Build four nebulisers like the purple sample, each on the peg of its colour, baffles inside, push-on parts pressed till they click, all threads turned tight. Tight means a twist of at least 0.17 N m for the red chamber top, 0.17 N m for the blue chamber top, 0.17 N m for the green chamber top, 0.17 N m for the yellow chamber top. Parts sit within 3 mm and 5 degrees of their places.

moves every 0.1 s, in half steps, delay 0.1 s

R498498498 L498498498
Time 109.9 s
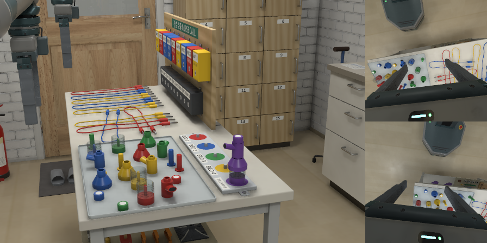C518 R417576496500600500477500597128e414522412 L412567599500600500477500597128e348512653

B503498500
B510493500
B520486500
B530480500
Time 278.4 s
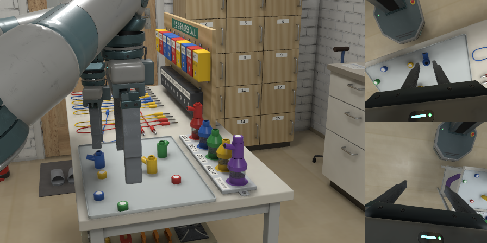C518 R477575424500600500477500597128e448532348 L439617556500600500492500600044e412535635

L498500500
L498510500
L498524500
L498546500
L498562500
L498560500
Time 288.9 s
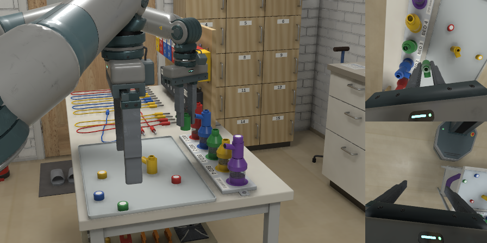C518 R477575424500600500477500597128e448532348 L503606571499600500428499431029e431528617

L579474486500372498500e552486429
L573492489500382498500e550500431
L566498492502396498500
L546504494502424498500
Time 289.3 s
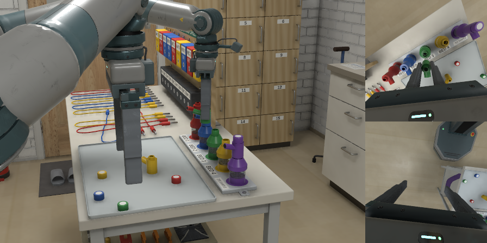C518 R477575424500600500477500597128e448532348 L517602568499600499496499400029e439524605

L528508497502452498500
L512514499500476498500
L502516500
L498512500
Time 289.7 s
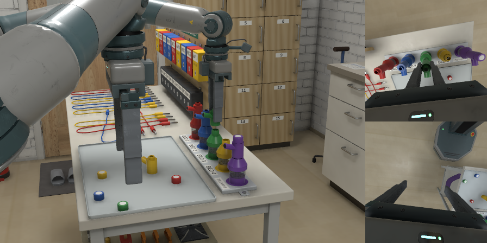C518 R477575424500600500477500597128e448532348 L523604567500600500526500403029e444526599

L496506502
hold
hold
hold
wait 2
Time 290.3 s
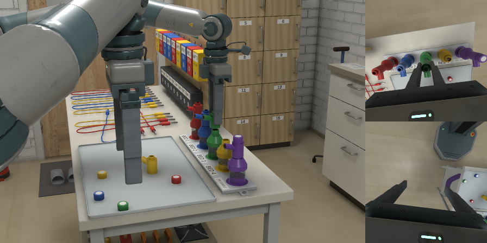C518 R477575424500600500477500597128e448532348 L523605567500600500526500403029e444527599

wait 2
L498504502
L498512502
L498518502
L496522502
L496524502
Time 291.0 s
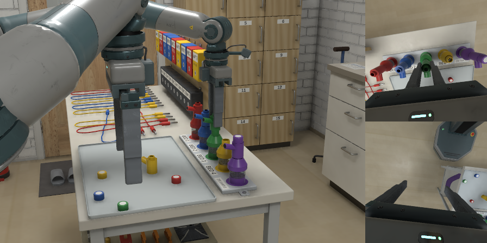C518 R477575424500600500477500597128e448532348 L523608568500600500526500403029e444528599

L496528502
L496538502
L496544500
L496540500
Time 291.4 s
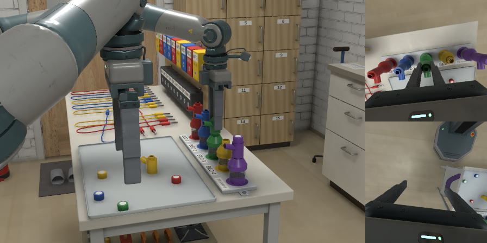C518 R477575424500600500477500597128e448532348 L523610568501600500526500403029e444529600

hold
hold
hold
hold
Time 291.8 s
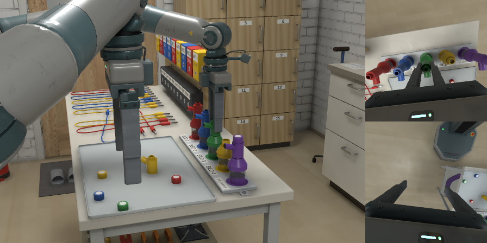C518 R477575424500600500477500597128e449532348 L523611568501600500526500403029e444531599

L496512500
L496498500
L496494500
L496494500500500502510
L496494500500500500500
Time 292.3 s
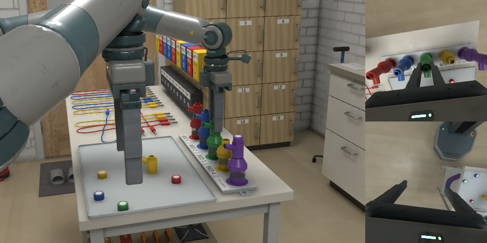C518 R478576424500600500477500597128e448532348 L523611568500600500526500403029e444530599

hold
hold
L496496502
L496486502
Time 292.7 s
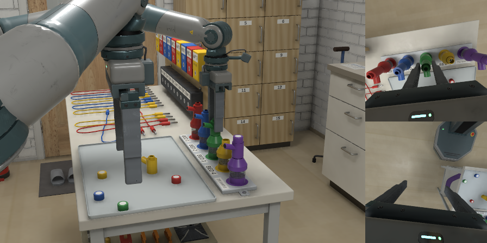C518 R477575424500600500477500597128e448532348 L523610568500600500526500403039e444530599

L496470500
L496444499
L492428497500504500505
L475434491500512500500
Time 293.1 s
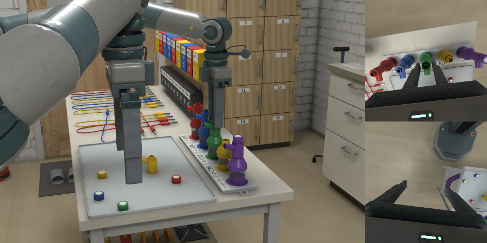C518 R477575424500600500477500597128e448532348 L523606568500600500526500403039e444527600

L453454482500524500500
L423478467500540500500
L402498456500554500500e465478543
L389520447500562500500
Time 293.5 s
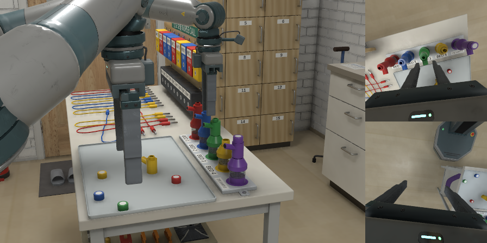C518 R477575424500600500477500597128e448532348 L516597564500600500513500401044e440521603

L384540446500562502500
L387554447498562502500
L389562449498560502500
L395562452498556502500
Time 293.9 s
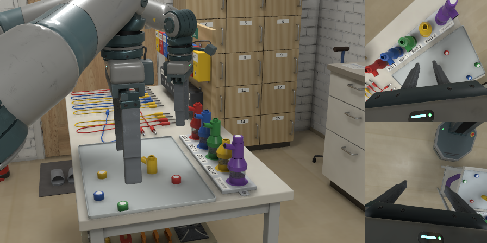C518 R477575424500600500477500597128e448532348 L496603555501600501475501403044e434520611

L406558455498550502500
L430546468498538502500
L455534479498524502500
L477526491500512502500e506510497
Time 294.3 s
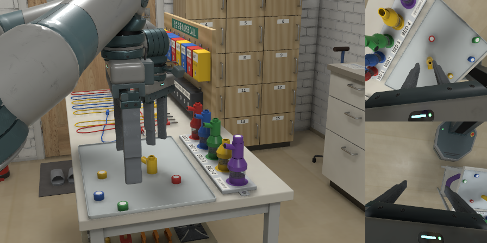C518 R477575424500600500477500597128e448532348 L480613547500600500446500416044e432525615

L490522497
hold
hold
hold
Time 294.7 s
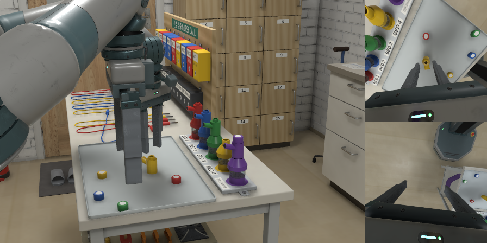C518 R477575424500600500477500597128e448532348 L477617546500600501442500419044e433527614

hold
L498510500
L498526500498500498500
L496550500
L496564500
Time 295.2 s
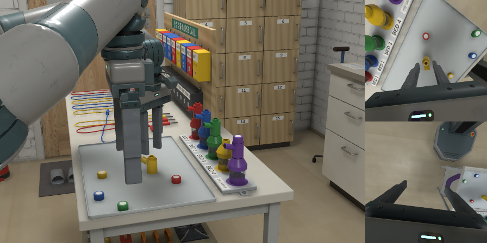C518 R477575424500600500477500597128e448532348 L477620546500600500442500419044e433529615

L498560500
L498544500
L498524502500502498500
L496510500500502498460
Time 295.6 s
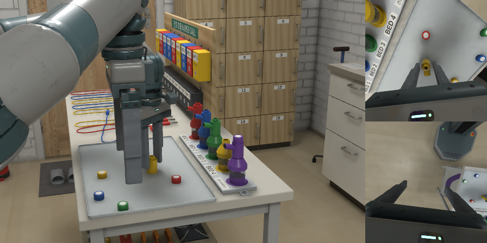C518 R477575424500600500477500597128e448532348 L477629546500600500442500419044e435534614

L498500502500502500460
L498498500500500500471
hold
L498496500
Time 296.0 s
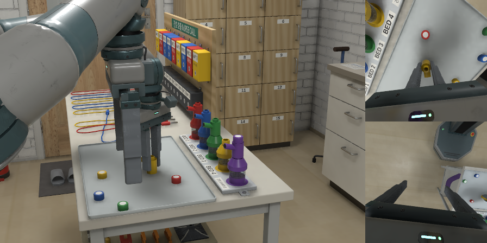C518 R477575424500600500477500597128e448532348 L477631546500600500441500419029e435535614

L498486502
L500472502
L510454501500494500500
L524438501500486500500e503466490
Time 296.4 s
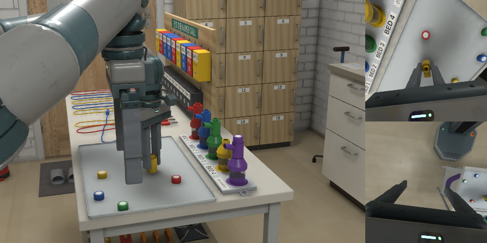C518 R477575424500600500477500597128e448532348 L477628546500600500441500419029e434533615

L553432502500472500500e511460476
L577434503500462500500
L595438502500452500500
L603438501500448500500
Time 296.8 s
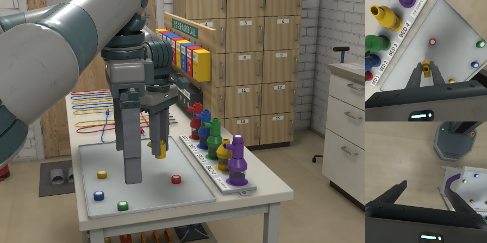C518 R477575424500600500477500597128e448532348 L488617546500600500457500410029e437527609

L607436503500444498500
L607436503502444498500
L609446503502444498500
L611460502502444498500
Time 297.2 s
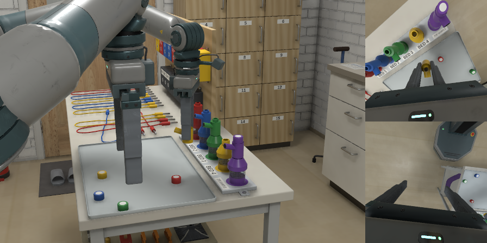C518 R477575424500600500477500597128e448532348 L505607546500600500486499401029e442524602

L603478501500448498500
L587492503500456498500
L559504503502470498500
L533512504502482498500
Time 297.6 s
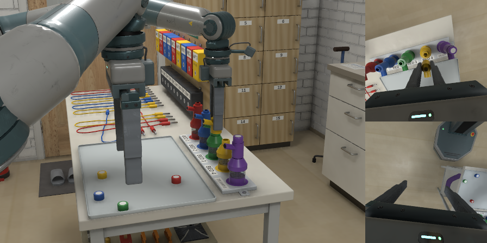C518 R478576424500600500477500597128e448532348 L524602546499600499518499402029e449526588

L512516503502492498500
L504516503
L498512502
hold
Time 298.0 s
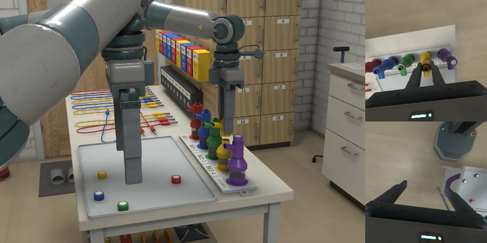C518 R477575424500600500477500597128e448532348 L528605546500600500526500403029e452528584

hold
hold
L498504502
L498510502
L498516502
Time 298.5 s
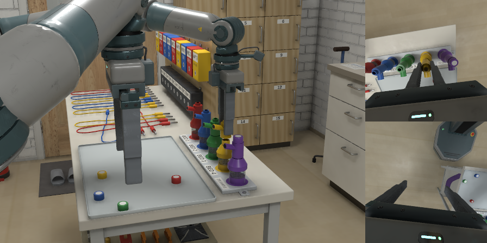C518 R477575424500600500477500597128e448532348 L528606546500600500526500403029e452529584

L496520500
L496524500
L496528500
L496534500
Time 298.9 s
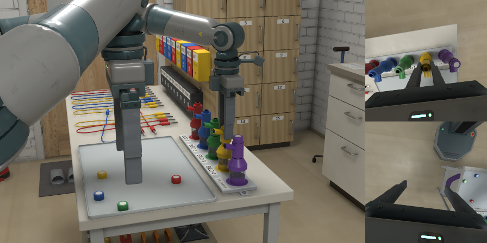C518 R477575424500600500477500597128e448532348 L528609546500600500526500403029e452531584

L498536500
L498536500498500500500
hold
hold
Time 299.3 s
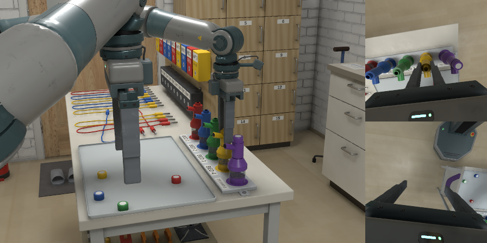C518 R477575424500600500477500597128e448532348 L528611546501600500526500403029e452532584

hold
L498512500
L496498500
L496494500
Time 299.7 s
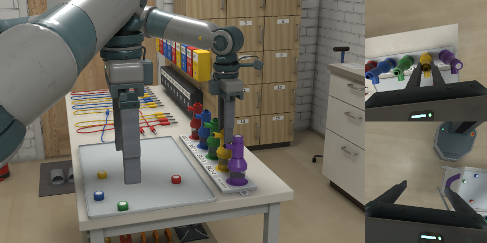C518 R477575424500600500477500597128e449532348 L528611546501600500526500403029e452532583

L496494500500500500510
hold
hold
hold
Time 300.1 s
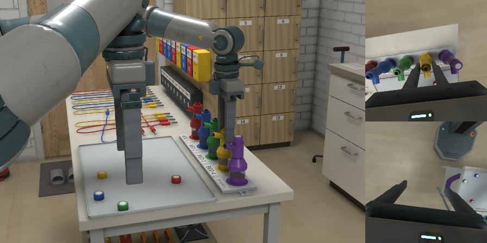C518 R478575424500600500477500597128e448532348 L528611546500600500526500403039e452532584

L498496502
L498484502
L498468500
L496444499e497468490
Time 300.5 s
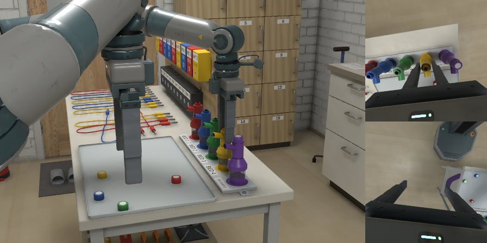C518 R477575424500600500477500597128e448532348 L528610546500600500526500403039e452531584

L490428497500506500500
L472432489500526500500
L451452480500550500500
L423480465500582500500
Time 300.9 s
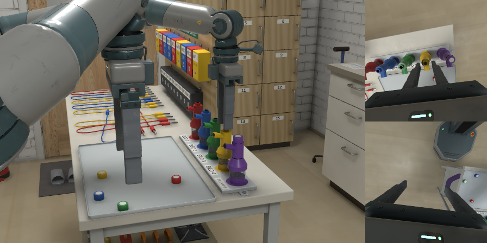C518 R477575424500600500477500597128e448532348 L527600545500600500521500402039e450524584

L402500454498606500500
L395532450498614502500
L400560454500608502500
L408584455500600502500
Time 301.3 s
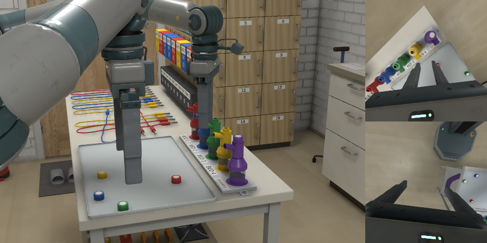C518 R477575424500600500477500597128e448532348 L512599538501600500464500407039e446522593

L416592460498590502500e500546518
L434578470498570502500e501540512
L453560480498548500500
L474540489498524500500
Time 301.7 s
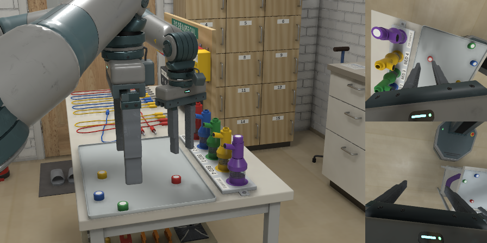C518 R477576424500600500477500597128e448532348 L497614531500600500420500441039e446529597

L487530496
L496516500500502500500
hold
hold
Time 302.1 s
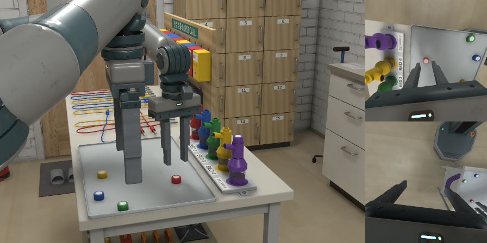C518 R477575424500600500477500597128e448532348 L494620529500600499414500450039e446533597

hold
L496508500
L496522502
L496546502
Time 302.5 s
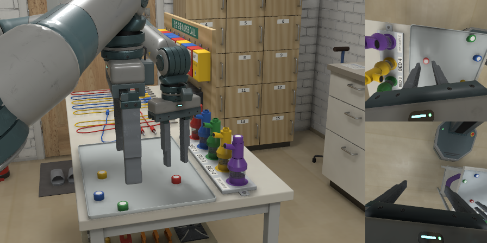C518 R477575424500600500477500597128e448532348 L494621529500600500413500450039e446533597

L498560502
L498556500500500500500
L498542500
L498522502
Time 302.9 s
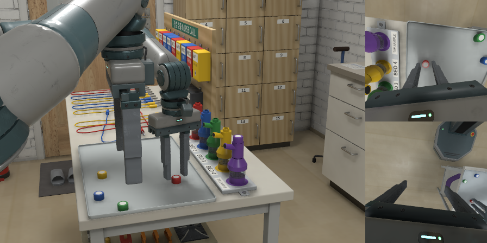C518 R477575424500600500477500597128e448532348 L494631529500600500413500450039e447539597

hold
hold
hold
L498498500500500500461
hold
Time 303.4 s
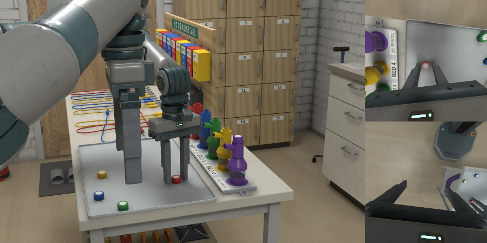C518 R477575424500600500477500597128e448532348 L494633530500600500413500450039e447541596

hold
hold
L498490502
L498476502
L501458510500502500500
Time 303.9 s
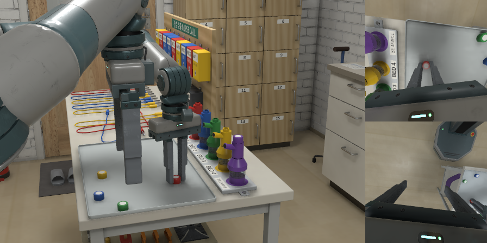C518 R477575424500600500477500597128e448532348 L494633529500600500413500450025e447540596

L503440524500506500500
L506430552500512500500
L514428579500518500500
L516432601500524500500
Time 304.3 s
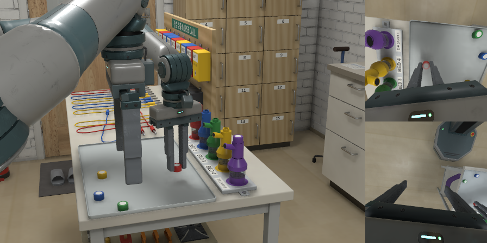C518 R477575424500600500477500597128e448532348 L495624533500600500412500453025e445535599

L520434612500528500500e460474553
L520434616500530500500e458472552
L523432618500530500500
L523432618500528500500
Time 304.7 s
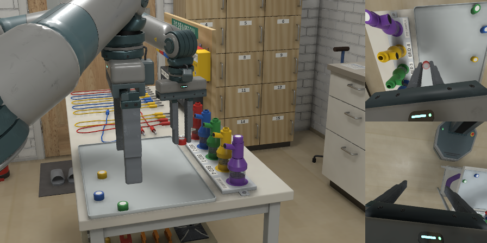C518 R477575424500600500477500597128e448532348 L499612552500600500405500468025e437530610

L523434618502528500500
L521440620502530500500
L521452624502530500500
L524466628500532500500
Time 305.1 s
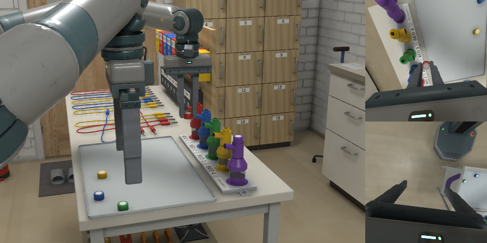C518 R477575424500600500477500597128e448532348 L504599576500600500401499488025e429527619

L524480632500532500500
L524490628502532500500
L521494618502530500500e495508505
L518498595502524498500
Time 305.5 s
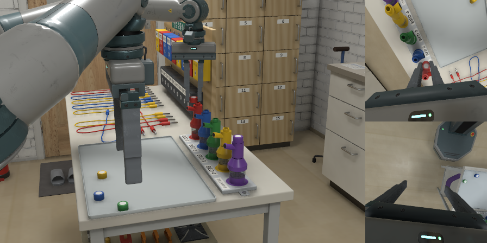C518 R477575424500600500477500597128e448532348 L508596596499600499400499505025e427528621

L510504565502516498500
L504512536502510500500
L502518516502504500500
L500516504
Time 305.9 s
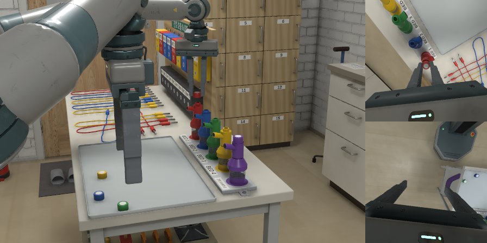C518 R477575424500600500477500597128e448532348 L511597610499600499401500517025e426529622

hold
hold
hold
hold
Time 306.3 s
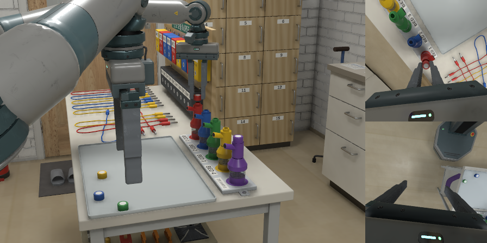C518 R477575424500600500477500597128e448532348 L511599610499600500401499517025e427530622

hold
hold
L498498498
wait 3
L498506500
L498512500500500498500
L498520500
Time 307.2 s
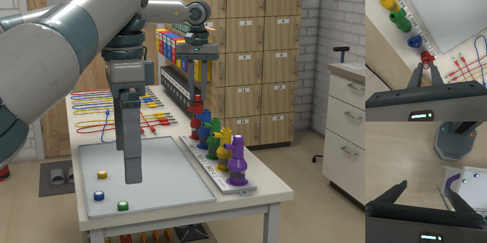C518 R477575424500600500477500597128e448532348 L511600610500600500401500517025e427531622

L498520502
L496522500
L498522500
L498524500
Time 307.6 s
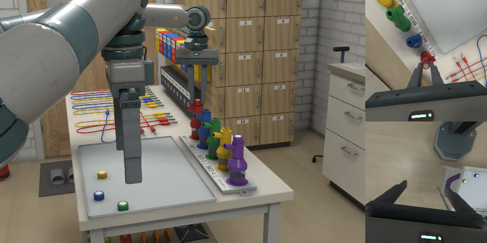C518 R477575424500600500477500597128e448532348 L511603610500600500401500517025e426532623

L498530500
hold
hold
hold
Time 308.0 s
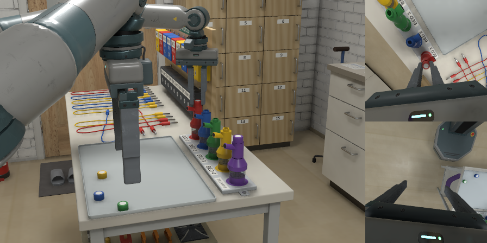C518 R477575424500600500477500597128e448532348 L511604610501600500401501517025e427533623

L498512500
L496498500
L498494498
L498494498500500500510
hold
